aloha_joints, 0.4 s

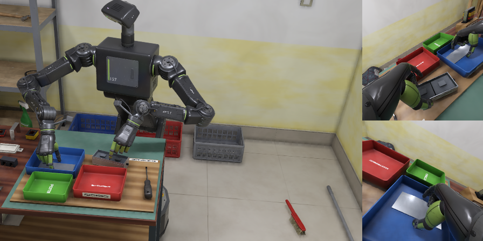R joints 64 40 -71 91 53 -55 50, 586 -128 31, -1 24 -97, 99 14 3, 45, tips 15 6 124, 15 87 125, 6 43 74, -10 41 64, -21 39 59. L joints 59 46 -61 118 49 -71 68, 487 103 89, -2 -33 -94, -100 7 0, 47, tips 15 -5 124, 15 -89 125, 6 -44 74, -10 -40 66, -21 -39 60. Torso joints 409. Base. Camera 1926 640 1165, -85 -15 -51, -22 97 7
[1.026, 0.808, -1.065, 2.058, 0.851, -1.234, 1.181, 0.49, 0.015, -0.005, 0.124, 0.015, -0.089, 0.125, 0.006, -0.044, 0.074, -0.010, -0.040, 0.066, -0.021, -0.039, 0.060, 1.125, 0.698, -1.240, 1.594, 0.923, -0.959, 0.864, 0.46, 0.015, 0.006, 0.124, 0.015, 0.087, 0.125, 0.006, 0.043, 0.074, -0.010, 0.041, 0.064, -0.021, 0.039, 0.059, 0.409, 0.000, 0.000, 0.000]

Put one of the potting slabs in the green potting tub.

[1.026, 0.809, -1.065, 2.058, 0.850, -1.234, 1.181, 0.48, 0.015, -0.005, 0.124, 0.015, -0.089, 0.125, 0.006, -0.043, 0.074, -0.010, -0.040, 0.066, -0.020, -0.039, 0.060, 1.207, 0.712, -1.236, 1.630, 0.987, -1.029, 0.868, 0.47, 0.015, 0.005, 0.124, 0.015, 0.088, 0.125, 0.006, 0.043, 0.074, -0.010, 0.040, 0.065, -0.021, 0.039, 0.058, 0.409, 0.000, 0.000, 0.000]
